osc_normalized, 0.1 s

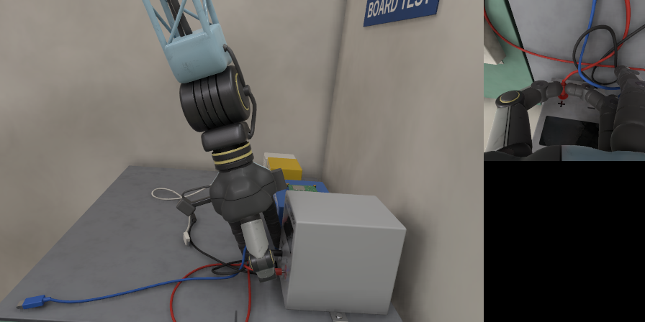R 748 -353 47, 24 -27 -93, 54 84 -11, 3, tips 0 -15 159, 30 95 176, 0 11 161, -30 99 174. Camera 413 -744 378, 55 79 -29, 83 -55 7

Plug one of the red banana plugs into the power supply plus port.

[0.006, -0.002, -0.001, -0.006, 0.003, 0.006, 1.00, 0.000, 0.000, 0.000, 0.000, 0.000, 0.000, 0.000, 0.000, 0.000, 0.000, 0.000, 0.000]
